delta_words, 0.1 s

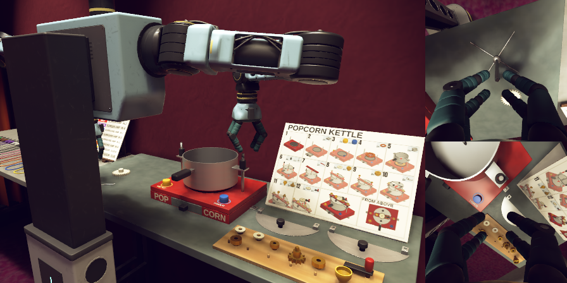R 100 249 911, 0 100 0, 99 0 17, 34, tips 19 -25 131, 19 25 131, -19 25 131, -19 -25 131. L -479 356 1187, 0 100 0, -63 0 77, 19, tips 18 18 131, 19 -18 131, -19 -18 131, -19 18 131. Base. Camera 1301, 0 25 97, 100 1 0

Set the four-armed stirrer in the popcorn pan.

R right 0 open 1t500500500i500500500m500499500r500500500 L right 0 tipaway 0 close 2t500497500i500502500m500502500r500498500 B500500500
